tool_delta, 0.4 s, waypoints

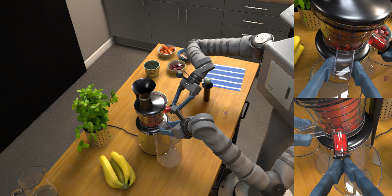R 37 942 915, -61 64 -47, -55 8 83, 0. L 0 921 793, -51 64 57, 75 1 66, 36. Camera 1119, -6 68 73, 100 9 0

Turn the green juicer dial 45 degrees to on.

R524514443502503496540 L501500500500500500490
